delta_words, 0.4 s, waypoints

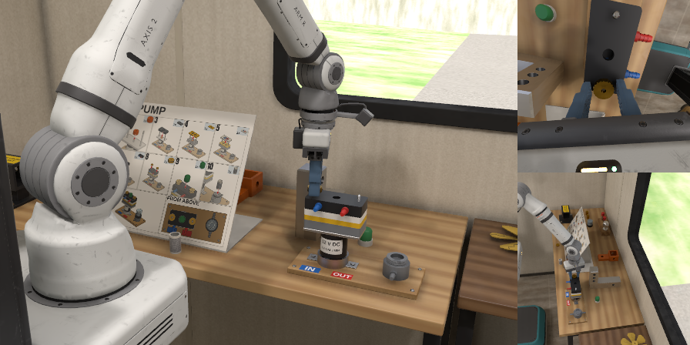R 113 399 1071, 0 100 0, -16 -1 -99, 34. Base. Camera 566, 0 33 94, 100 -1 0

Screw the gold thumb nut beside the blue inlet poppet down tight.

R right 0 ccw 36 close 20 B500500500
